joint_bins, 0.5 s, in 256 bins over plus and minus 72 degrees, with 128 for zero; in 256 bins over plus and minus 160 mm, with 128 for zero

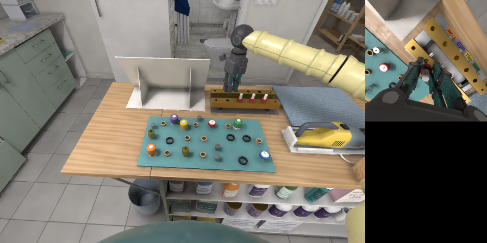R joints 93 46 91 91 -88 -93 -160, 824 -260 135, 0 0 -100, 43 -90 0, 24. Torso joints 655. Base. Camera 131 -4 625, 70 -3 -72, -4 -100 0

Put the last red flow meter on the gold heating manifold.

125 128 125 129 126 133 128 1 127 128 128 128
